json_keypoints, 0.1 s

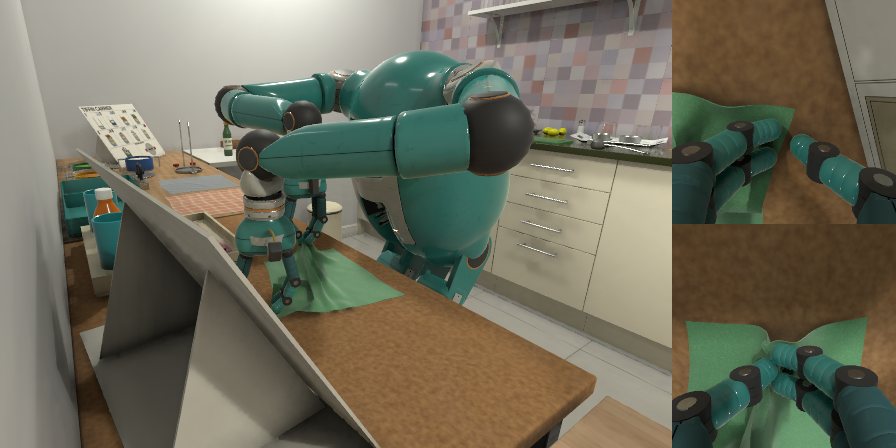R 348 76 851, -2 0 -100, -100 -1 2, 0, tips 0 -13 146, 12 -1 146, -12 -2 145. L 495 230 817, 0 -1 -100, 97 -25 0, 7, tips 0 13 145, 12 -10 146, -12 -12 146. Base. Camera 692 765 1138, -49 -81 -32, -86 51 1
{"right": {"points": [350.2, 75.7, 971.2, 358.4, 76.3, 851.1, 338.4, 76.1, 851.4], "thumb": [0.0, -13.1, 145.9], "index": [11.5, -0.8, 145.8], "middle": [-11.5, -2.2, 145.4]}, "left": {"points": [494.6, 231.6, 937.1, 507.9, 226.4, 817.1, 481.3, 233.2, 817.1], "thumb": [0.0, 13.3, 145.4], "index": [11.5, -10.3, 146.1], "middle": [-11.5, -12.4, 146.5]}, "base": [0.0, 0.0, 0.000]}

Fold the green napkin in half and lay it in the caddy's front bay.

{"right": {"points": [350.3, 75.7, 971.1, 358.5, 76.3, 851.0, 338.3, 76.1, 851.3], "thumb": [0.0, 8.3, 135.2], "index": [11.5, -14.4, 138.7], "middle": [-11.5, -14.7, 138.8]}, "left": {"points": [494.1, 231.3, 948.9, 514.6, 224.3, 829.0, 473.6, 234.9, 828.8], "thumb": [0.0, 19.2, 145.4], "index": [11.5, -20.4, 146.0], "middle": [-11.5, -19.8, 146.5]}}
